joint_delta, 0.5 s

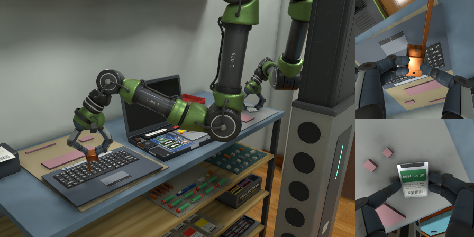R joints 50 13 79 39 -102 78, 417 -517 862, 0 0 -100, -55 -84 0, 51, tips 0 -34 132, 12 33 133, -12 33 133. L joints 33 -4 116 -17 -76 -155, 403 471 964, 0 0 -100, 50 86 0, 19, tips 0 18 129, 12 -17 131, -12 -17 131. Torso joints 727. Base. Camera -412 984 1441, 62 -69 -36, -74 -67 2

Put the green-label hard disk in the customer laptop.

R501501499500500499488t500506496i500494497m500494497 L500500500500499500485t500493497i500505498m500507496 B500500500
